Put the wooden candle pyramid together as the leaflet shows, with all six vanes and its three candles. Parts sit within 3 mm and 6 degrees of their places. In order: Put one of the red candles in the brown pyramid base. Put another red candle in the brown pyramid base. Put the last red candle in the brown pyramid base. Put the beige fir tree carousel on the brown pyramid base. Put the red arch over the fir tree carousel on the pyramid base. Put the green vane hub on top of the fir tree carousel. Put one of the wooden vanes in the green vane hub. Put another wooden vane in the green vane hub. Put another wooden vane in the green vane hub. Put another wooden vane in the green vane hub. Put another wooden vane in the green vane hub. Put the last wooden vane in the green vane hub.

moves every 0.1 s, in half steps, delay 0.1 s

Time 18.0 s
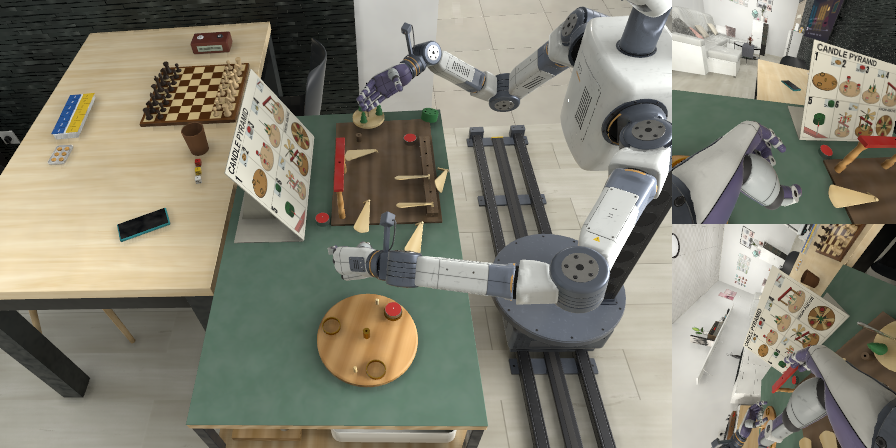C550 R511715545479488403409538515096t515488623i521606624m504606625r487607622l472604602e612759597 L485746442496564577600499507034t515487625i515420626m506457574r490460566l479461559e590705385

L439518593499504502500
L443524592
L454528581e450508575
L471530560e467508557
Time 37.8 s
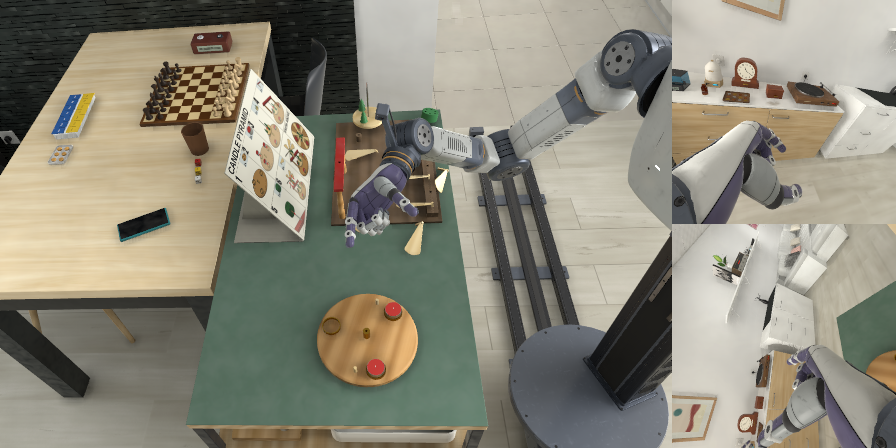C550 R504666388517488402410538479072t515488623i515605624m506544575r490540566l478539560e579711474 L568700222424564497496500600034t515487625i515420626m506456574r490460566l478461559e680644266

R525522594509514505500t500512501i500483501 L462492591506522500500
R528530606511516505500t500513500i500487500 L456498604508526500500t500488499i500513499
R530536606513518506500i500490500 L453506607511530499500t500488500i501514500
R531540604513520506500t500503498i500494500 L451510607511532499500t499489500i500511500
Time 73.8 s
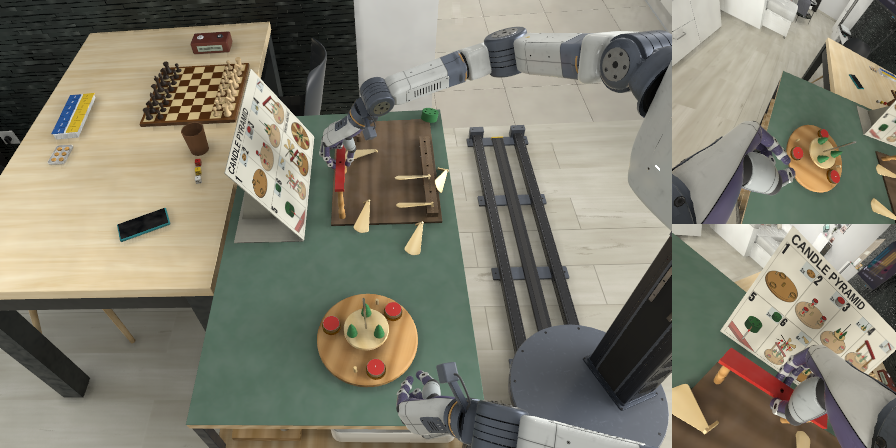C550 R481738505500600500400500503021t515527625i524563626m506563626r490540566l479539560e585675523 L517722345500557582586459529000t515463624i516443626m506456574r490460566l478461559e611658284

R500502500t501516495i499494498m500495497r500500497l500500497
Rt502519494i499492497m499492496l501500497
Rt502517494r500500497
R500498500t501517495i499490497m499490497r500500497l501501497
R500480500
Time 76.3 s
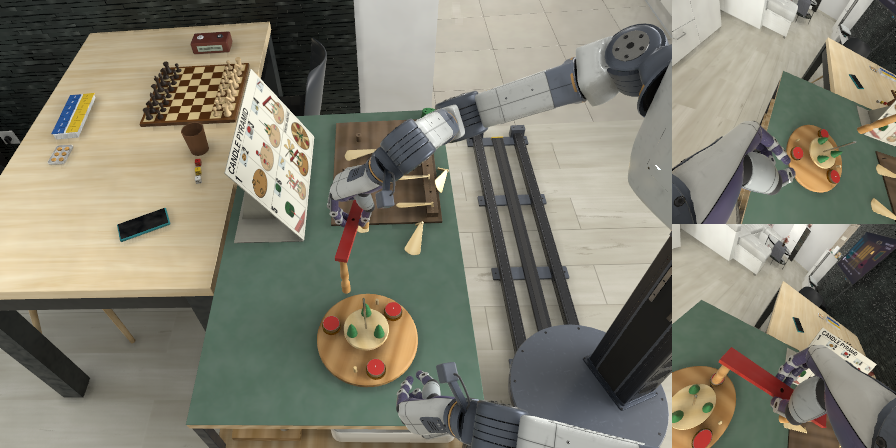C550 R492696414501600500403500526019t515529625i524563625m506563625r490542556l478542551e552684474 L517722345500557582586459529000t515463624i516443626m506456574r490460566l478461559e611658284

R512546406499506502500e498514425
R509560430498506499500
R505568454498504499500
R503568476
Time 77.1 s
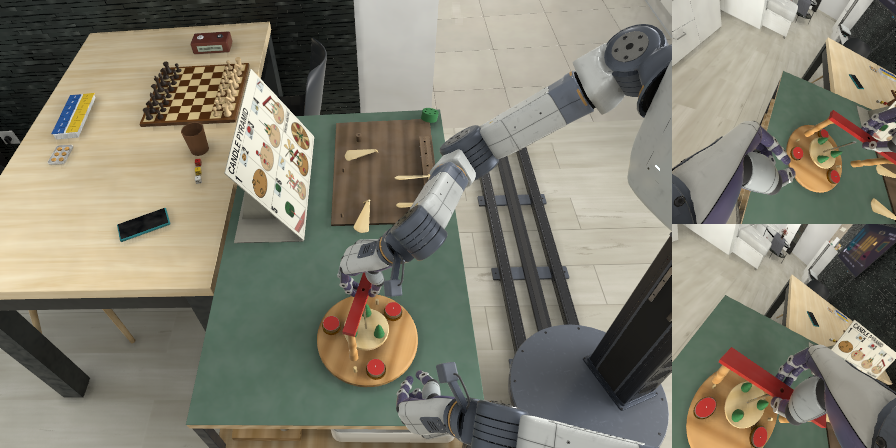C550 R495719391501600500405501531019t515529625i524563625m506563625r490542556l478542551e554691455 L517722345500557582586459529000t515463624i516443626m506456574r490460566l478461559e611658284

R500508500
hold
hold
hold
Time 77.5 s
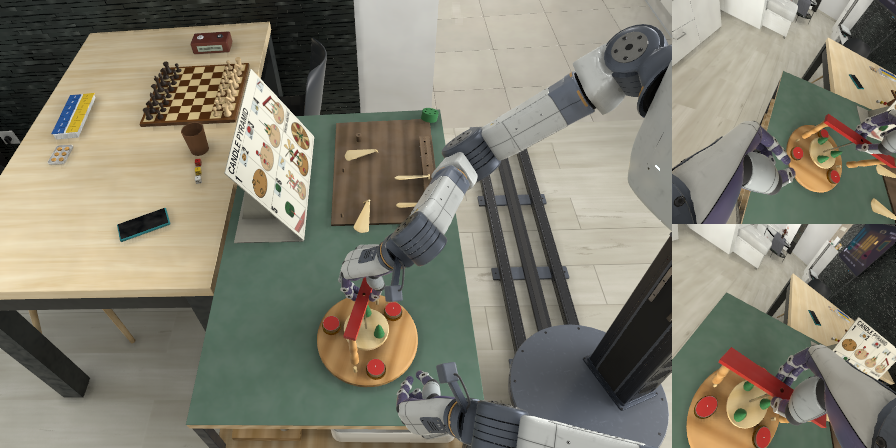C550 R495721391501600500405501531019t515529625i524563625m506563625r490542556l478542551e555693456 L517722345500557582586459529000t515463624i516443626m506456574r490460566l478461559e611658284

hold
R498504501502502501500
R496512501504502501500
R498516499
R500518500
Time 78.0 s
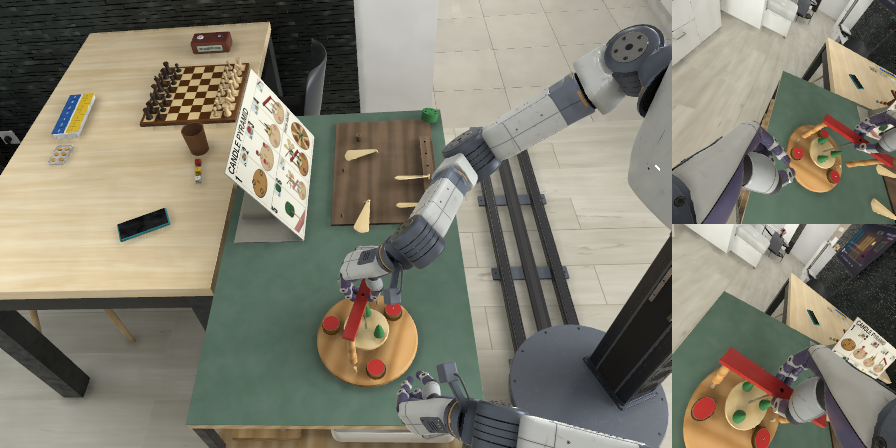C550 R494723391500600501405500532019t515529625i524563625m506563625r490542556l478542551e555693455 L517722345500557582586459529000t515463624i516443626m506456574r490460566l478461559e611658284

R502520499
R504522499
R504524499
R502522501
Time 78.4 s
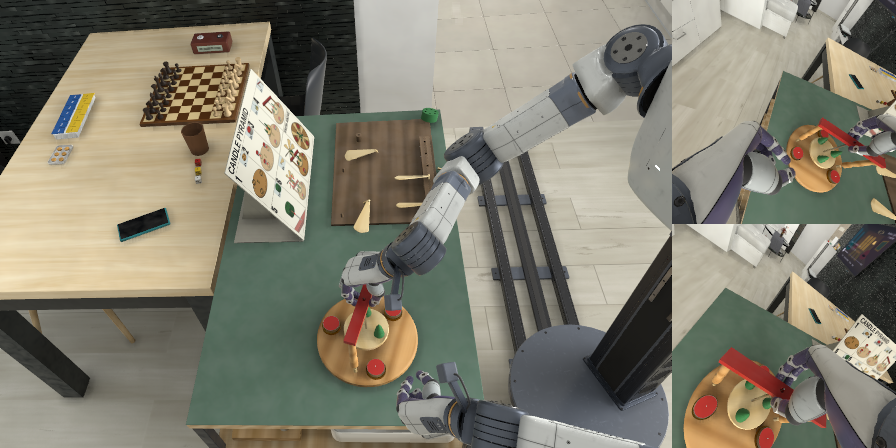C550 R495728391500600501405500532019t515529625i524563625m506563625r490542556l478542551e557694455 L517722345500557582586459529000t515463624i516443626m506456574r490460566l478461559e611658284

R500512500
hold
hold
hold
Rt503518494m499491496r500501500
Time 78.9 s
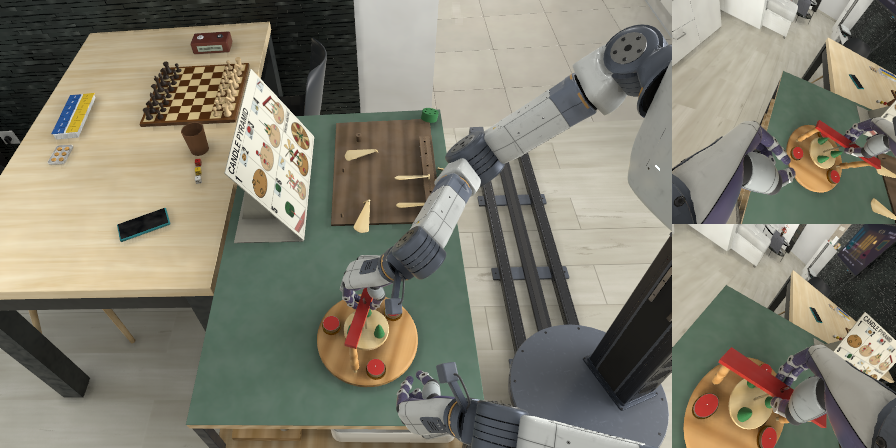C550 R495730391500600502405500532019t515529625i524563625m506563625r490542556l478542551e558695455 L517722345500557582586459529000t515463624i516443626m506456574r490460566l478461559e611658284

hold
hold
hold
hold
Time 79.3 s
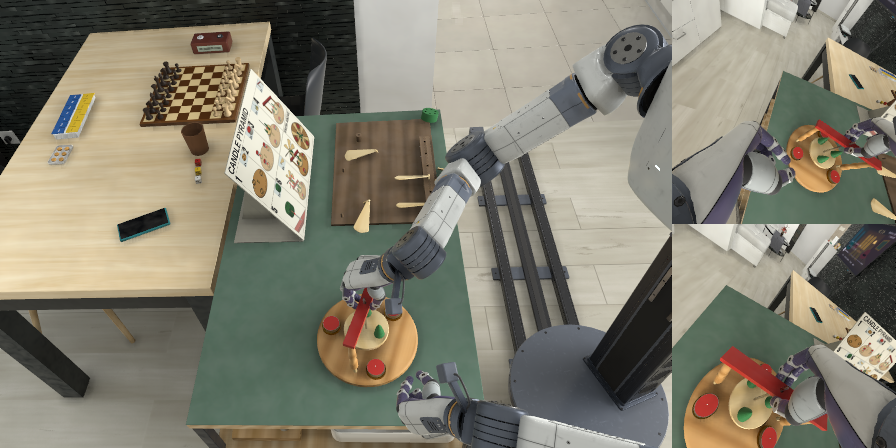C550 R495730391500600501405500532019t516529624i524563625m506563625r490543556l478542551e558695455 L517722345500557582586459529000t515463624i516443626m506456574r490460566l478461559e611658284

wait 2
R500504500
R500506500
R500508500
R500508500
R500506500
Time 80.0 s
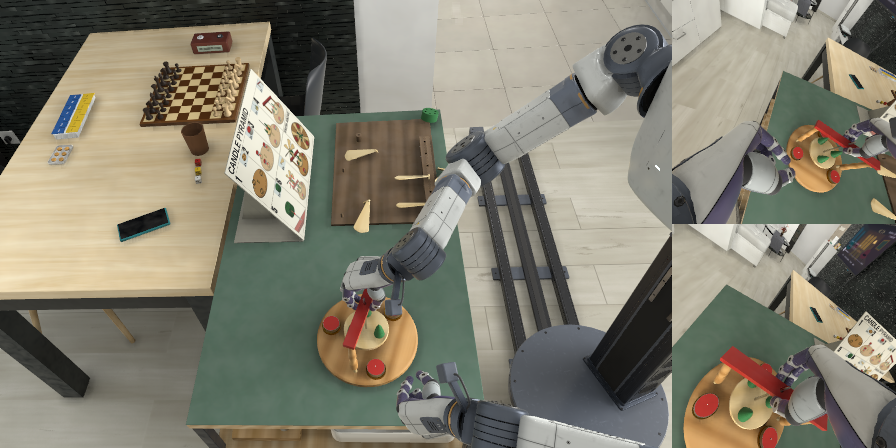C550 R495731391500600502405500532019t516529624i524563625m506563625r490543556l478542551e558696455 L517722345500557582586459529000t515463624i516443626m506456574r490460566l478461559e611658284

R500504500501502498500
Rt501518495e496494501
hold
hold
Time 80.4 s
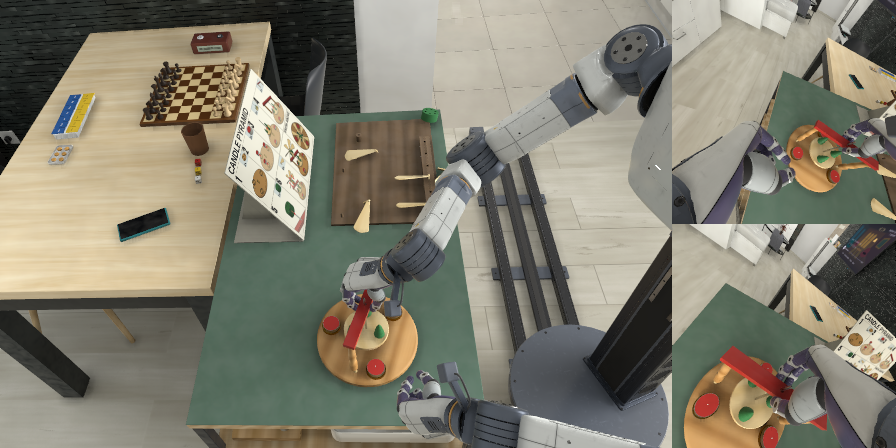C550 R495732391501600502405500533019t516529624i524563625m506563625r490543556l478542551e557695455 L517722345499557582587459529000t515463624i516443626m506456574r490460566l478461559e611658284

hold
R500496500
R500488500
R500488500500496500500
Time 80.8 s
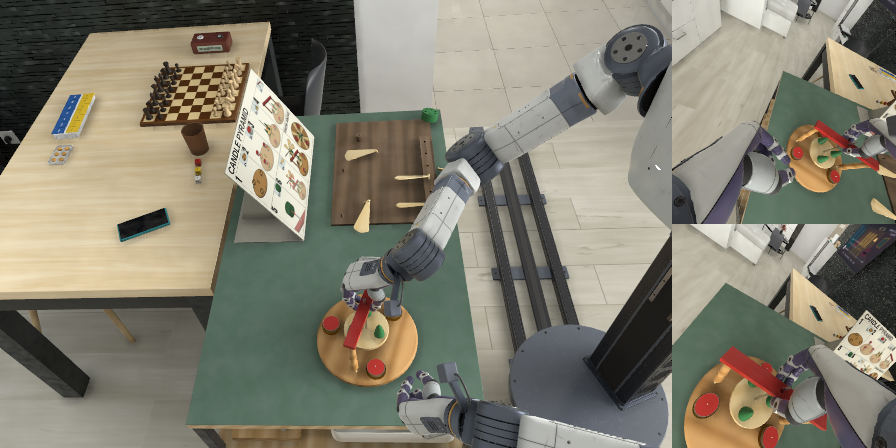C550 R495731391501600502406501533019t516529625i524563625m506563625r490543556l478542551e557695455 L517722345500557582586459529000t515463624i516443626m506456574r490460566l478461559e611658284

hold
R500498500500496500500
R498498499500494500500
hold
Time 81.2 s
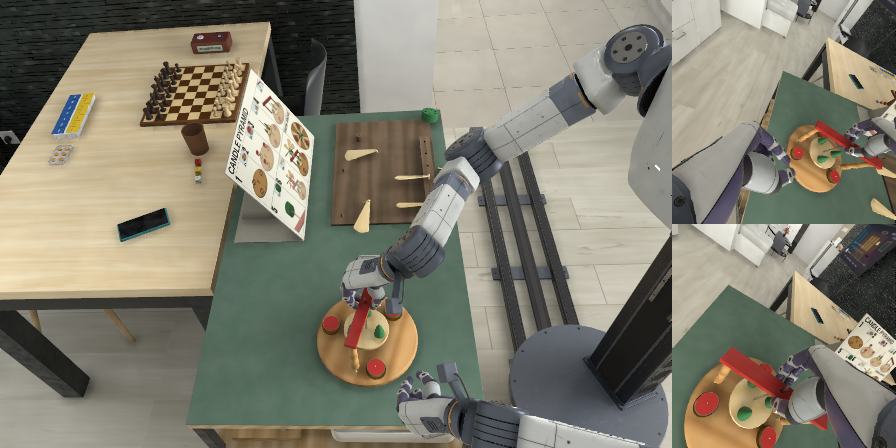C550 R495730391501600502405500530019t516529625i524563625m506563625r490543556l478542551e557695456 L517722345500557582586459529000t515463624i516443626m506456574r490460566l478461559e611658284

hold
R500500500
hold
Rt500519494i498491497m500492497
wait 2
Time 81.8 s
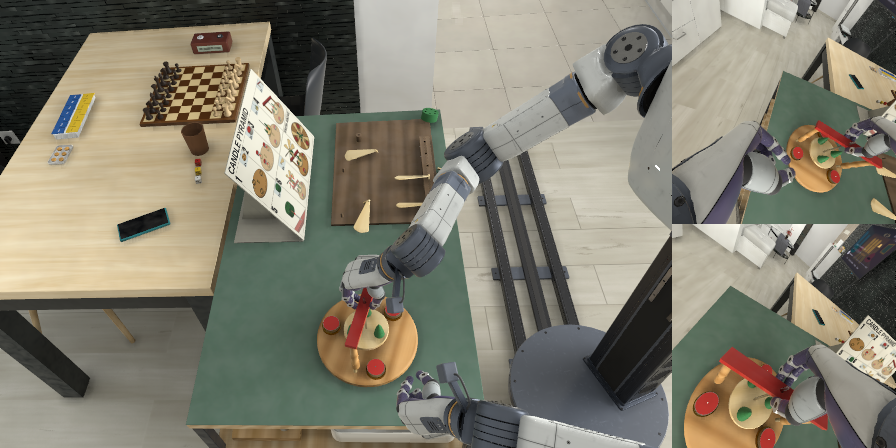C550 R495730391501600502404500529019t515529624i524563625m506563625r490543556l478542551e557694456 L517722345500557582586459529000t515463624i516443626m506456574r490460566l478461559e611658284

R500500500499500502500
R500500500498502501500
R502500501498502501500
R502500501498500501500
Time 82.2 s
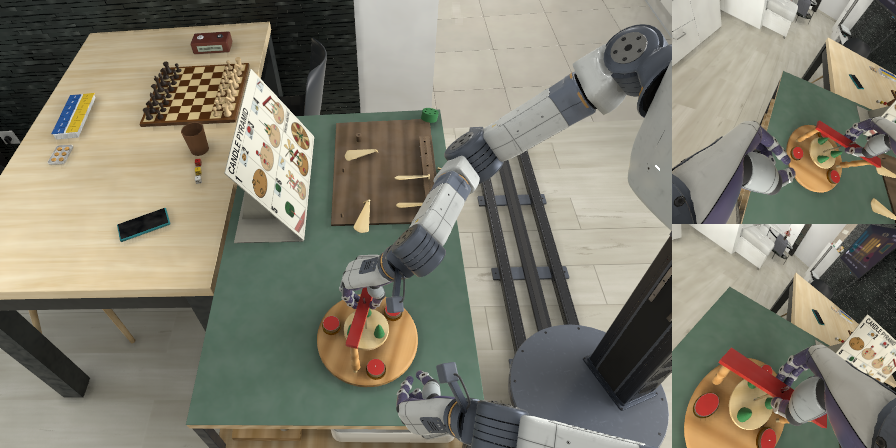C550 R495730391500600501404500529019t514529624i523563625m506563625r490543556l478542551e557695456 L517722345500557582586459529000t515463624i516443626m506456574r490460566l478461559e611658284

hold
hold
R500500500
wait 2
R500500500500502500500
R498500499501504498500
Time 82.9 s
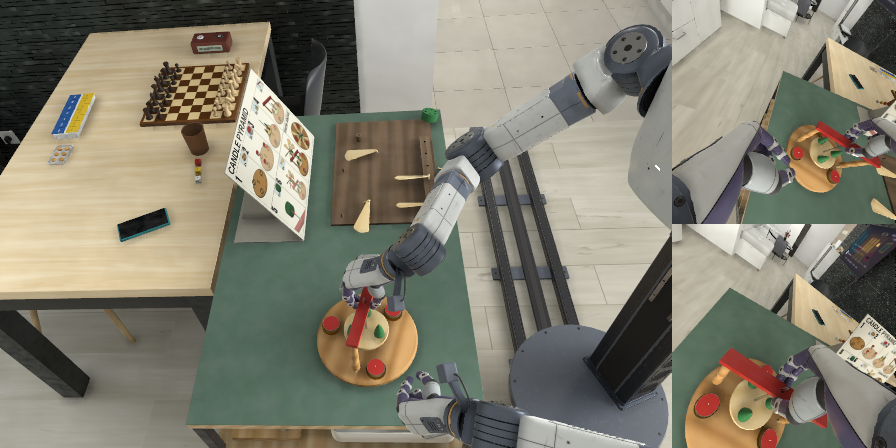C550 R495730391500600500404500529019t514529624i523563625m506563625r490543556l478542551e557695457 L517722345500557582586459529000t515463624i516443626m506456574r490460566l478461559e611658284

R499498498502506499500
hold
R500498500502502501500
Rt502518494
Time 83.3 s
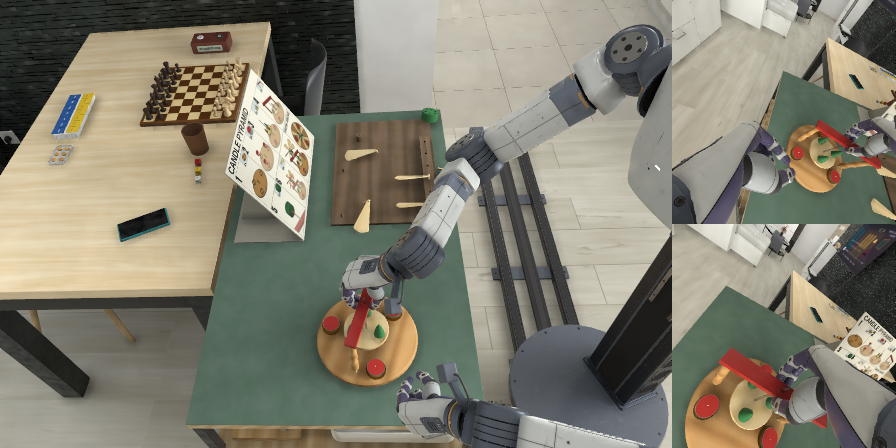C550 R495730391500600501405500532019t514529624i523563625m506563625r490543556l478542551e557695455 L517722345500557582586459529000t515463624i516443626m506456574r490460566l478461559e611658284

R500500500
hold
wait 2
R500502500
hold
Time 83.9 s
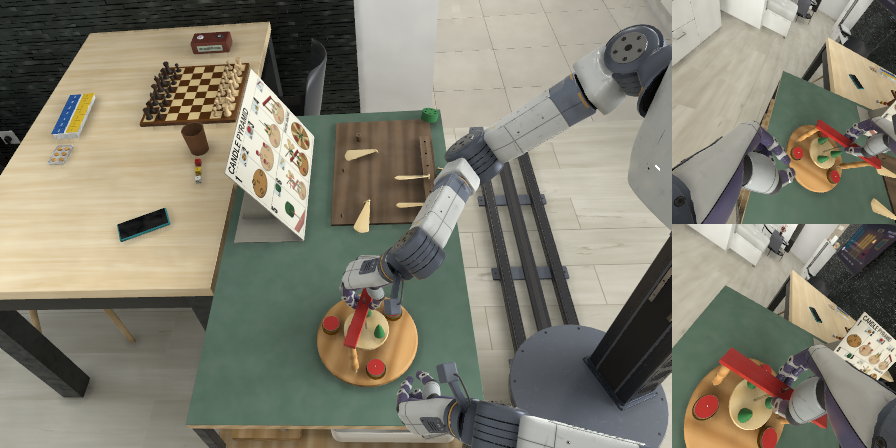C550 R495730391500600501405500533019t515529624i523563625m506563625r490543556l478542551e557695455 L517722345500557582586459529000t515463624i516443626m506456574r490460566l478461559e611658284

hold
R500502500
R500506500
R500508500
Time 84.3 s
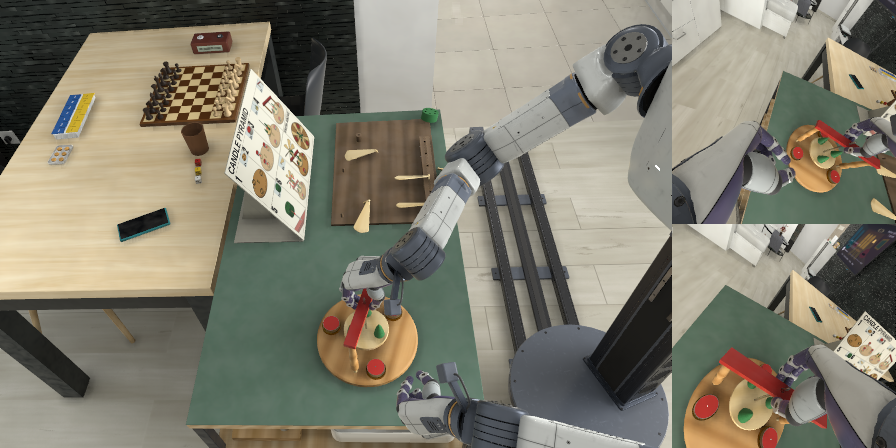C550 R495731391500600501405500533019t515529624i523563625m506563625r490543556l478542551e557695455 L517722345500557582586459529000t515463624i516443626m506456574r490460566l478461559e611658284

R500508500
hold
R500502500
hold
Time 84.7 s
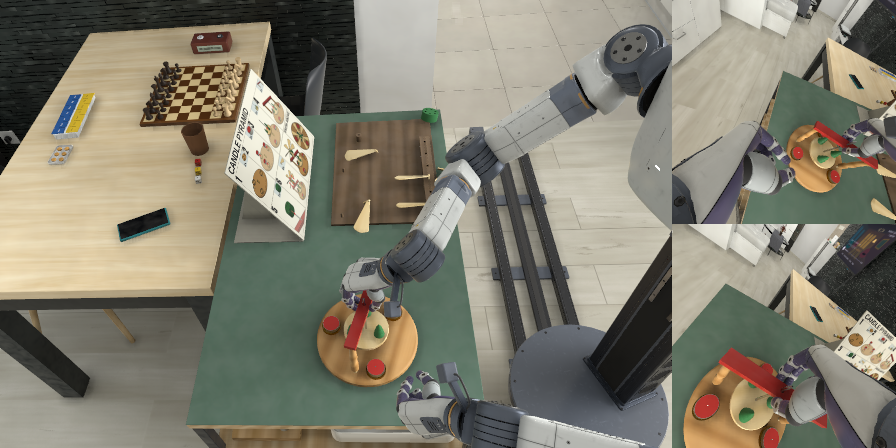C550 R495732391500600501405500533019t515529624i523563625m506563625r490543556l478542551e558695455 L517722345500557582586459529000t515463624i516443626m506456574r490460566l478461559e611658284

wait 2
R500506500
R502512501
R502516501
R502516501
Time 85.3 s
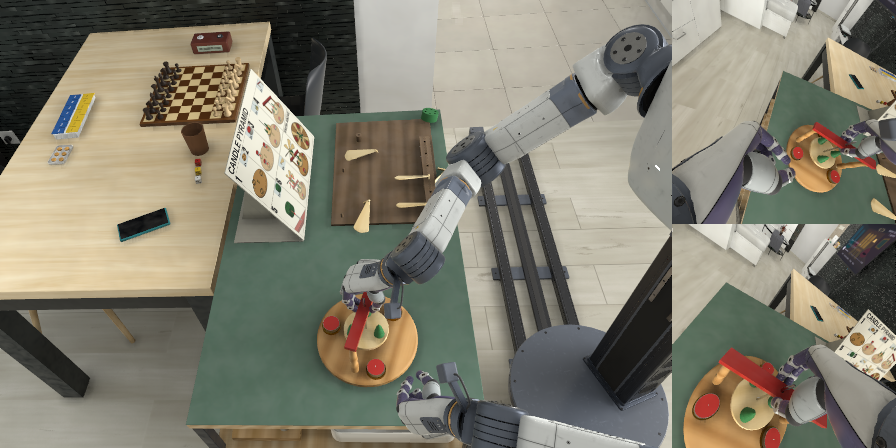C550 R495734391500600501405500533019t515529624i523563625m506563625r490543556l478542551e558696455 L517722345500557582586459529000t515463624i516443626m506456574r490460566l478461559e611658284

R502510499499500502500t503518495m500491496
hold
hold
hold
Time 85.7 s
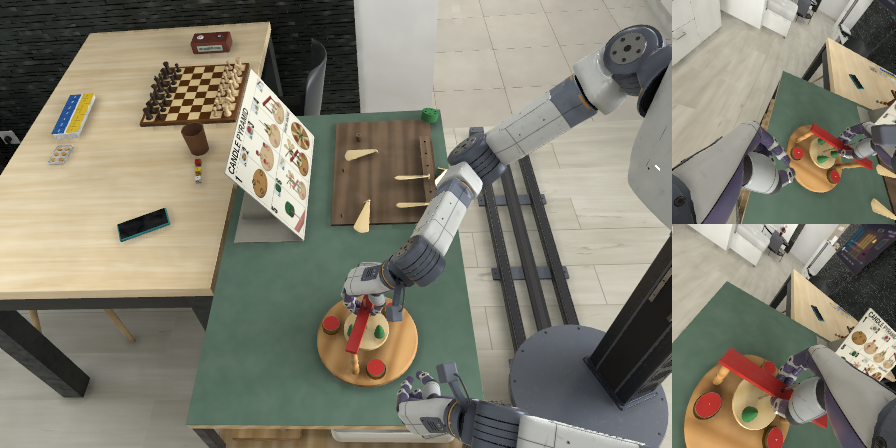C550 R495736391499600501405499532019t515528624i523563625m507563625r490543556l478542551e559697455 L517722345500557582586459529000t515463624i516443626m506456574r490460566l478461559e611658284

Rt501509498i499496499m500496498
R500498500t499500500i499500500m499500500
R500496500t500498500i500502500m500502500
R500494500t500496500i500504500m500504500
R500476500t500491500i501511500m500511500r500499502l500499501
R499456502t500490500i501511500m500512500r500500504l501497503
R501446504t500493500m500508500r500499504l501498505
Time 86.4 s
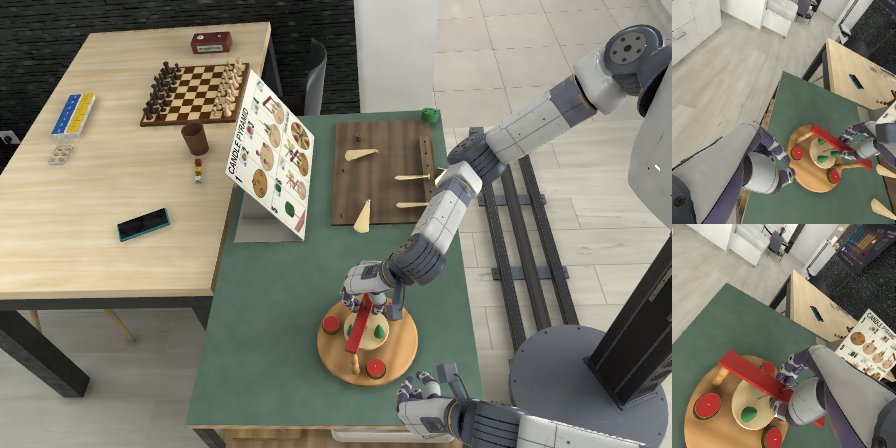C550 R495733391499600501405499532030t515523625i523568625m507568625r490543557l478541551e558696455 L517722345500557582586459529000t515463624i516443626m506456574r490460566l478461559e611658284

R504444509501502498500t500498500
R511448528496508499500r500497504l500500502e489486524
R519456549494512500500r500498504l500501503
R530466577492518500500r500499505
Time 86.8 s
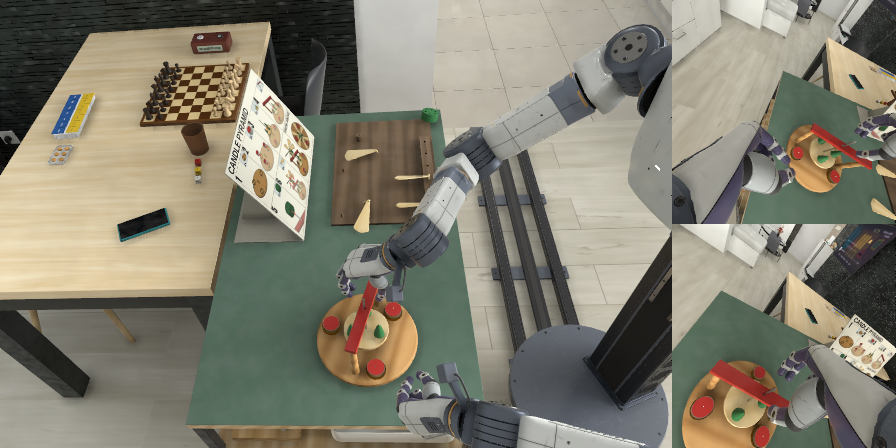C550 R496721393499600500406499535044t515517625i524576625m507576625r490541561l478539556e556693458 L517722345500557582586459529000t515463624i516443626m506456574r490460566l478461559e611658284

R539476598490522499500r500500502l500500502
R543486612487524501500r500500502l500500501
R545494614487526503500
R545500614487530503500l501500501
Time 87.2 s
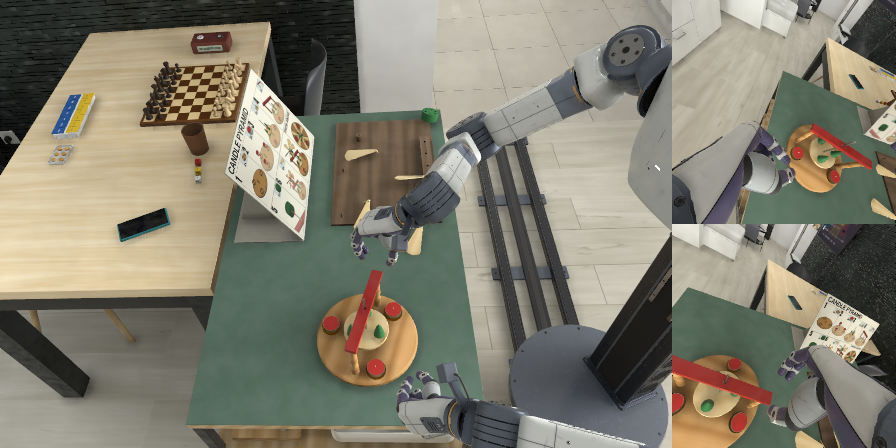C550 R504716413498600492413502549044t515517625i524576625m507576625r490540566l478540558e561696475 L517722345500557582586459529000t515463624i516443626m506456574r490460566l478461559e611658284

R543502612487532503500e558504597
R543506612486532504500
R545508612486532506500l500499501
R545510612488534507500
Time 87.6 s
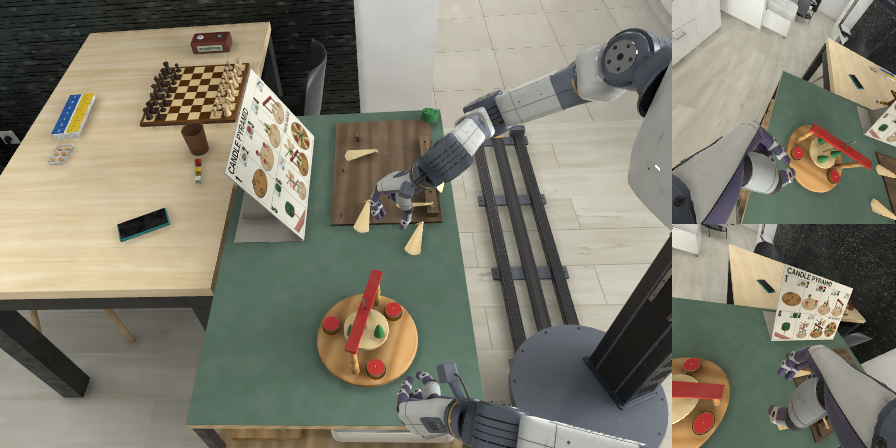C550 R513716437492598482426506567044t515517625i524576625m507576625r490540567l479540559e574697496 L517722345500557582586459529000t515463624i516443626m506456574r490460566l478461559e611658284

R546510611488534507500
R544512610487534509500
R544516610487536511500
R546516611489538511500
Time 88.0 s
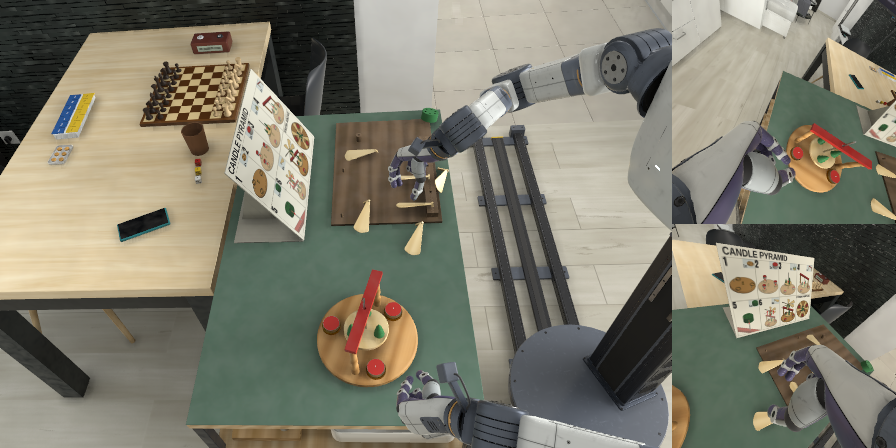C550 R522718461480595476445510583044t515517625i524576625m507576625r490540567l478539560e595693515 L517722345500557582586459529000t515463624i516443626m506456574r490460566l478461559e611658284

R546518611488538513500
R544520608490538514500
R546520611492538514500e627504498
R546520611492538514500e623504485
